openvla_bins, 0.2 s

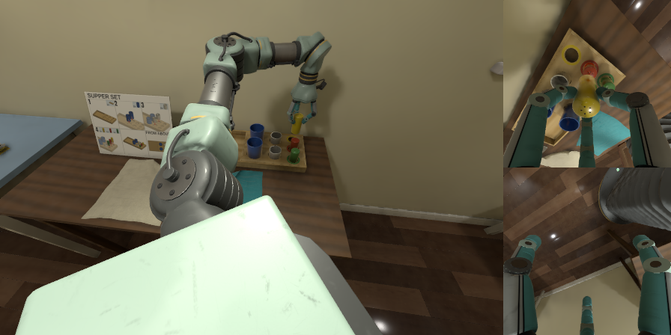R 428 306 165, 0 64 76, -42 -69 59, 142, tips 0 -82 147, 71 41 147, -71 41 147. L 191 -199 692, 0 65 76, 87 37 -32, 31, tips 0 23 146, 21 -13 146, -19 -11 146. Base. Head 65 50. Camera 603, 0 -64 -77

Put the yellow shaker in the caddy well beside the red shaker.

128 128 128 128 128 128 255 128 128 128 128 128 128 128 128 128 133 121 154 128 129 130 30 128 128 128 128 128 128 128 128 128 128 128 128 128 128
